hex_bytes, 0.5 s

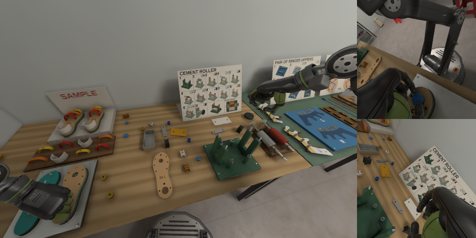R 307 288 350, 1 100 0, -64 1 77, 10, tips 17 29 106, 17 65 108, 7 44 74, -10 40 66, -21 39 60. L -388 503 69, -9 100 2, -96 -9 27, 11, tips 18 -28 107, 18 -64 108, 6 -45 63, -10 -43 56, -22 -42 51. Base. Head 1 44. Camera 541, 0 70 72, 100 0 0

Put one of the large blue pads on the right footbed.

800800800800800800E388008008008008008008008008008008008008008008007F1816815800800800FFF800800800800800800800800800800800800800800800800800800800800
